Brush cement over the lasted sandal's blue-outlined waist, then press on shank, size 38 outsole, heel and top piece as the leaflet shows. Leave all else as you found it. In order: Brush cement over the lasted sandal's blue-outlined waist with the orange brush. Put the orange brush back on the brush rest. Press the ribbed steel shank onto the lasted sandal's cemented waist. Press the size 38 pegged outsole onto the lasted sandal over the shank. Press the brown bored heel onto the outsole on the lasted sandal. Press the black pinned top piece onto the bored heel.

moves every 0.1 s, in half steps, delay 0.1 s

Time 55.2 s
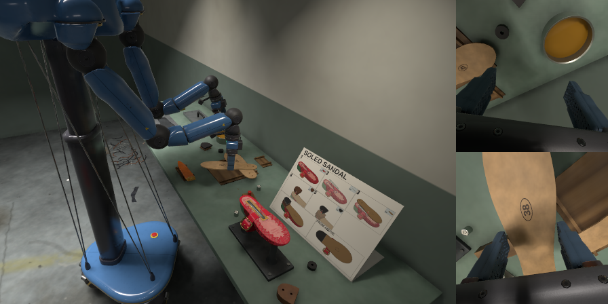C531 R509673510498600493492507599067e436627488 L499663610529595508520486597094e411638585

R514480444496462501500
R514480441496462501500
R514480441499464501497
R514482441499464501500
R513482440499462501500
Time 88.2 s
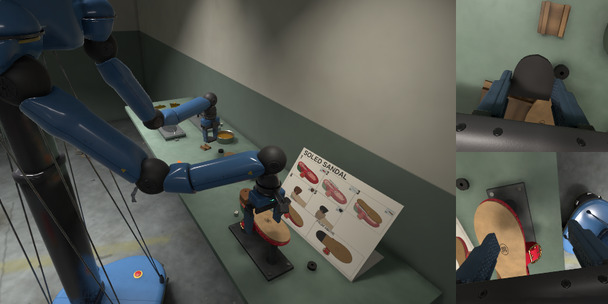C531 R530654400500600500413500451094e452611401 L484681582502600501577498563054e420631534

L537474398499504499500
L537476398499504499500
L537476398500504497500
L536476397499504499500
L536476397499504499500
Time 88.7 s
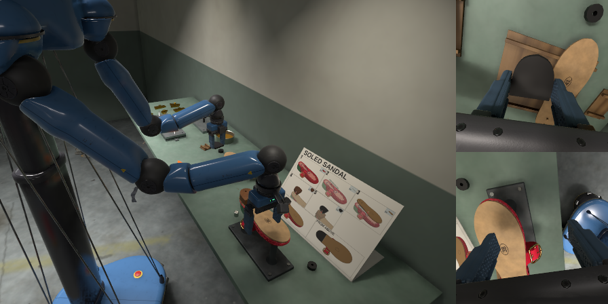C531 R530653400500600500413500451094e452611401 L494674554503600501580497560054e420633524

L536476397499504499500
L536476397499504499500
L535476398499504499500
L535476398499506499500
L535476398
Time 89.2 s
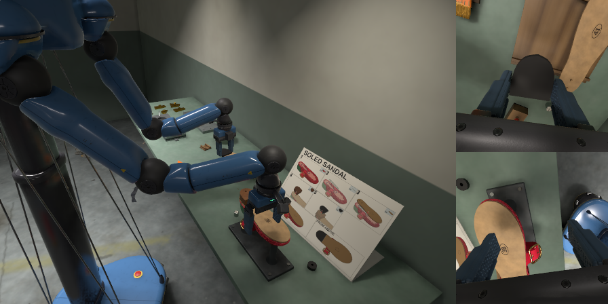C531 R530653400500600500413500451094e452611401 L504668525505600501582496557054e425632515

L533476397499504499500
L533476397500504497500
L533476397500504500500
L530476397499504501500
L529474398499504501500
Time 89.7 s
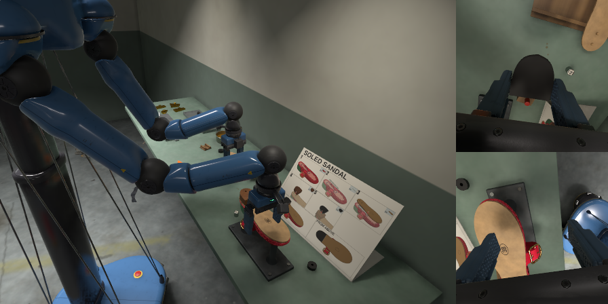C531 R530653400500600500413500451094e452611401 L513661497505600501584495554054e435627505

L529474398500504500500
L529474395499504501500
L526476395499504501500
L525476394500504503500
L523478395498504504500
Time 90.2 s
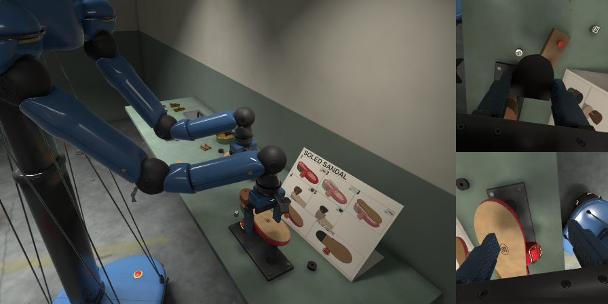C531 R530653400500600500413500451094e452611401 L521655468503600501586497550054e446617491

L523480398
L523482401500502503500
L520486415500504503500
L511490438
L506496465
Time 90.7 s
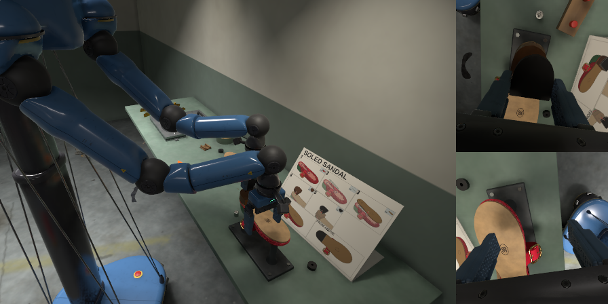C531 R531654400500600500413500451094e452611401 L526651443500600501588500548054e455601478

hold
L500498500
L500498503
hold
hold
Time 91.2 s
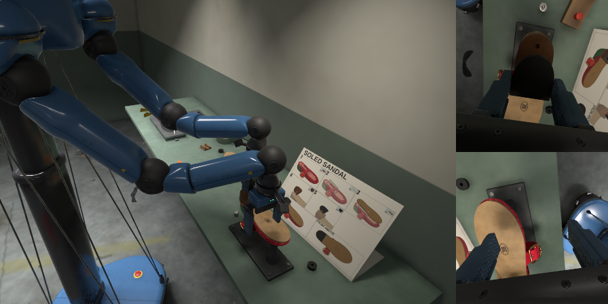C531 R530653400500600500413500451094e452611401 L526650441500600500588500548054e455600477

L494510511
L489522521
L488528522
L491528517
L494522508
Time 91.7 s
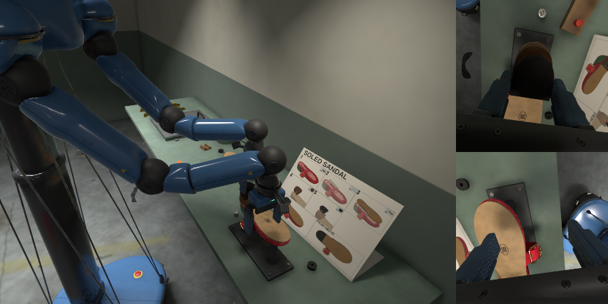C531 R530653400500600500413500451094e452611401 L524656446500600500588500548055e452605479

L499516501
L500512500
L500510500
L500508500
L500508500
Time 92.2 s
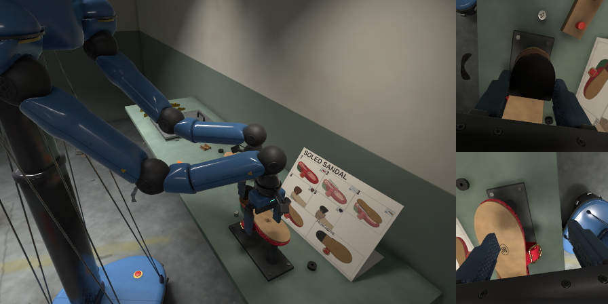C531 R530654400500600500413500451094e452611401 L524660446500600500588500548058e452606480

hold
hold
hold
L499500501500500500513
hold
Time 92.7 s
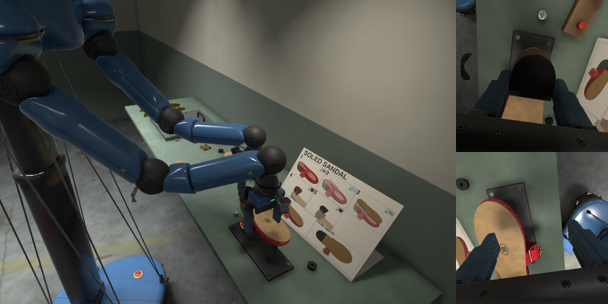C531 R530654400500600500413500451094e452611401 L524660446500600500588500548059e452606480

hold
hold
hold
hold
L499494501
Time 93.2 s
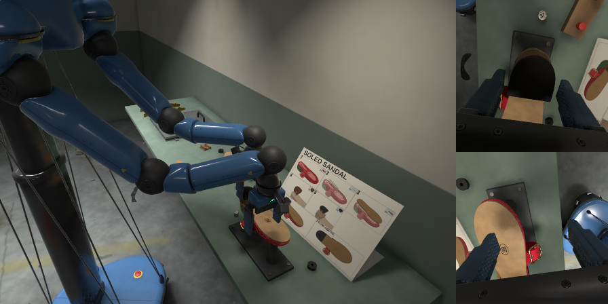C531 R530653400500600500413500451094e452611401 L524660446500600500588500548072e452606480

L496486504
L494482508
L495484510
L495488507
hold
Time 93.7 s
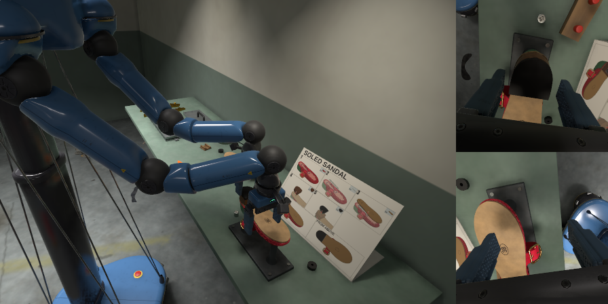C531 R530653400500600500413500451094e452611401 L523657448500600500588500548072e451608481

L500498500
L500498500
hold
hold
hold
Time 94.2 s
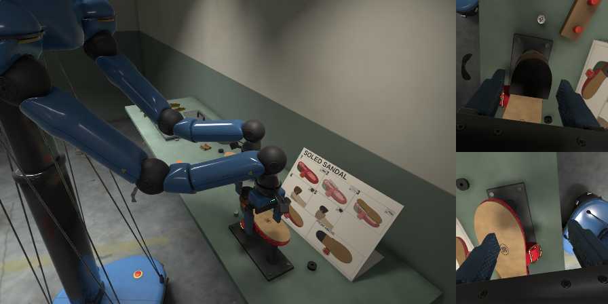C531 R530654400500600500413500451094e452611401 L523657448500600500588500548072e451608481

L500500500500500500460
L500500500500500500460
L500498500500500500460
hold
L500498500500500500460
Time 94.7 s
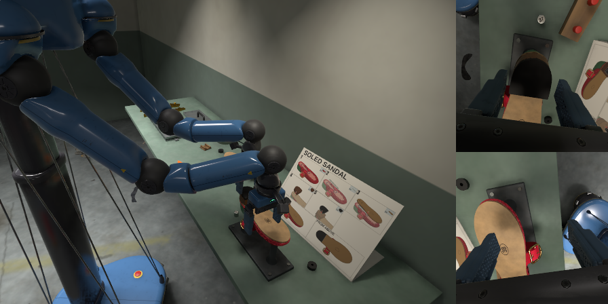C531 R530654400500600500413500451094e452611401 L523656448500600500588500548052e451608481

L500500500500500500460
L499500501500500500462
hold
hold
hold
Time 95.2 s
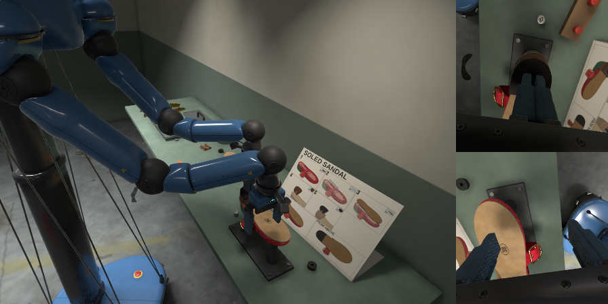C531 R530653400500600500413500451094e452611401 L523657448500600500588500548000e451608481

L500500500
L500508500
L500516500
L499518499
L500516500
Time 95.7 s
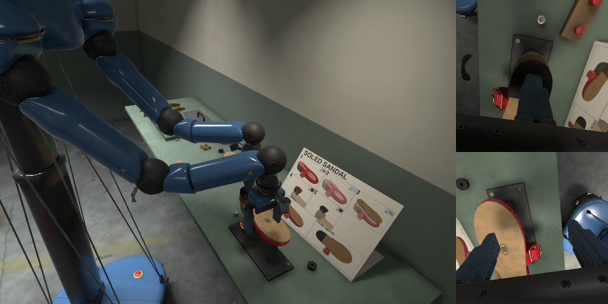C531 R530653400500600500413500451094e452611401 L523659448500600500588500548000e451608481

L500520500
L499528501
L499534501
L500538500
L500540500
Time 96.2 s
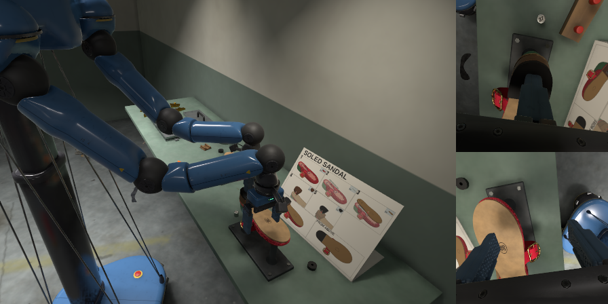C531 R529653400500600500413500451094e452611401 L523659448501600500588499548000e451607481

L500538500
L500526500
L500512500
L500488500
L500466500
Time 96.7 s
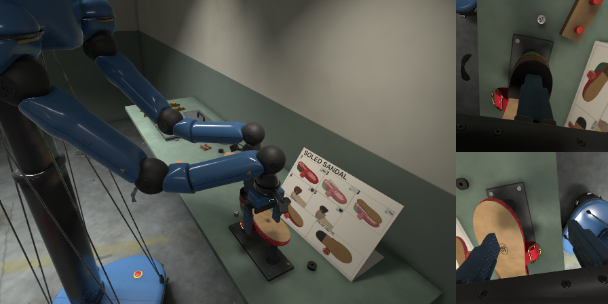C531 R531654400500600500413500451094e452611401 L523659448500600500588500548000e451608481

L499456499
L496464501
L496482501
L500494500
hold
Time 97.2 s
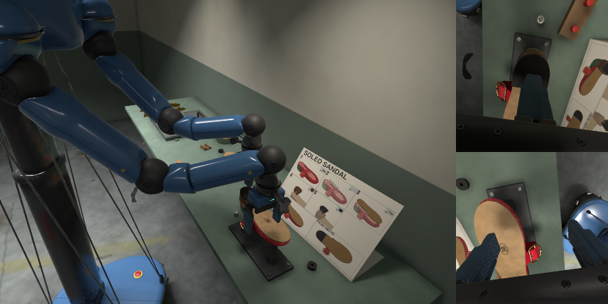C531 R530653400500600500413500451094e452611401 L523651448500600500588500548000e452607481

hold
R487494501499500493500 L487494506499500496540
R470484500499500487500 L471486513495500488540
R449476500499500482500 L454476520492500483540
R435468500500500476500 L441468527490500477540
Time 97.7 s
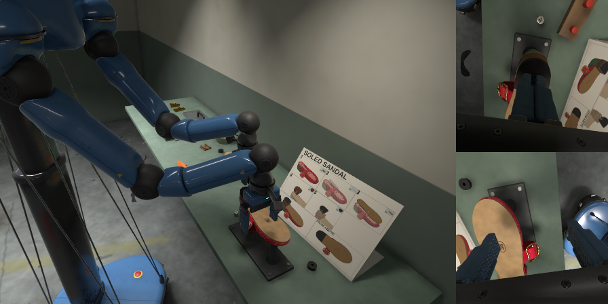C531 R525651400508600500413507451094e444619401 L518649450508600497587495548020e444615484

R423464502500500470500 L431464531489500473540
R421460502500500467500 L426462532487500471540
R422462500500500470500 L429462532489500473540
R428464501499500472500 L435464529488500475530
R443472500498500477500 L448472523490500480500
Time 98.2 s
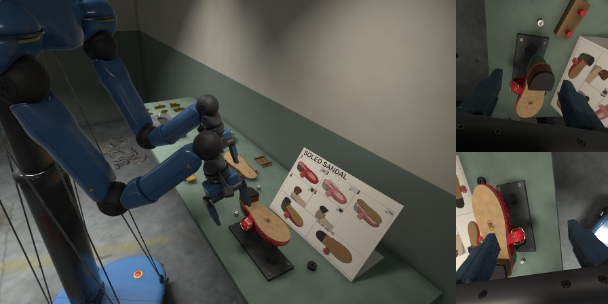C531 R504640400537593499419532451094e419634402 L499638459533593485584478550092e422632494

R462482500501500486500 L465482515494500487500
R482492501502500493500 L484492509497500494500
hold
hold
hold
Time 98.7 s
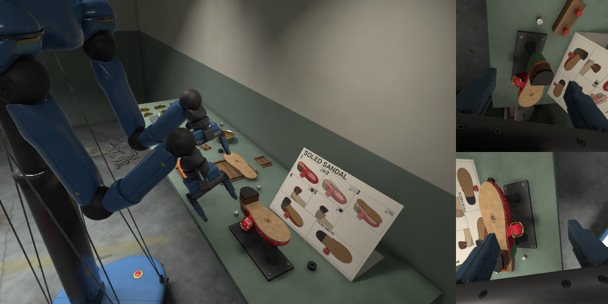C531 R499638401543590499421538451094e412636402 L494636461539590482582474551094e416635497

hold
R497498500 L497498500
hold
R497498500 L496498498
hold
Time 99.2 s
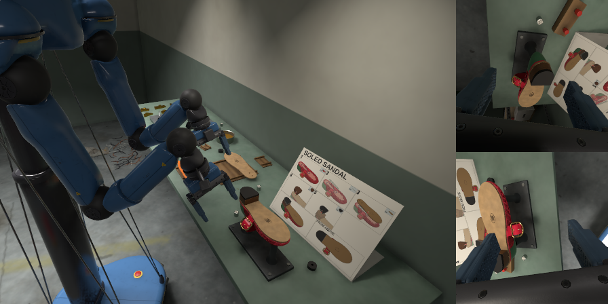C531 R498638401543590499421538451094e412636402 L494635461539590482582474551094e416635497

hold
hold
hold
hold
hold
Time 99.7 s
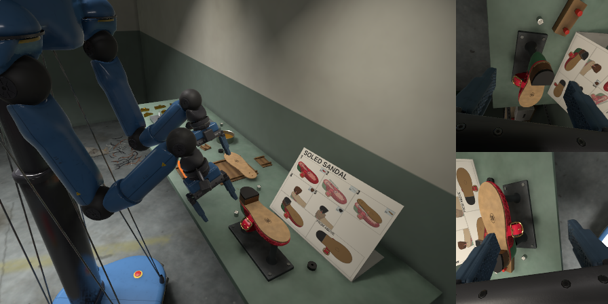C531 R498638401543590499421537451094e412636402 L494636461539590482582474551094e416635497

hold
hold
hold
hold
hold
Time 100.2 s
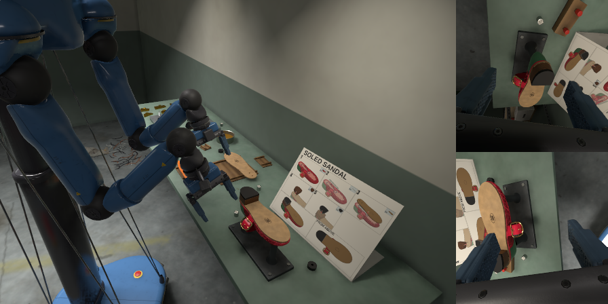C531 R498638400543590499421537451094e412636402 L494636461539590482582474551094e416635497

hold
hold
hold
hold
hold
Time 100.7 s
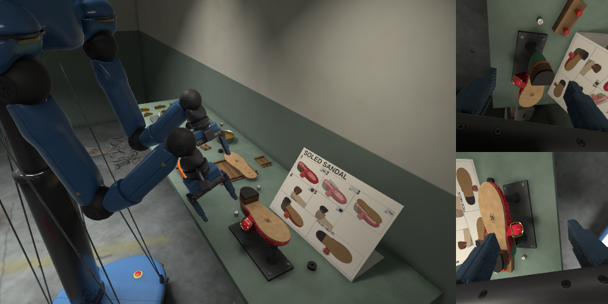C531 R498638400543590499421538451094e412636402 L494636461539590482582474551094e416635497

done
